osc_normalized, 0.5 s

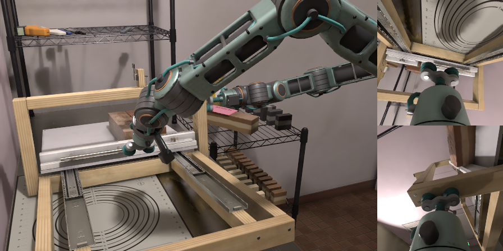R 631 156 204, 60 80 -1, -9 5 -99, 0. L 638 478 168, 54 -36 -76, 59 81 4, 40. Camera 118 1100 537, 48 -80 -36, -86 -52 0

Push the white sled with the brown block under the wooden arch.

[-0.044, 0.027, -0.002, -0.029, -0.054, 0.013, 1.00, 0.388, -0.215, -0.124, -0.095, -0.120, 0.023, -1.00]
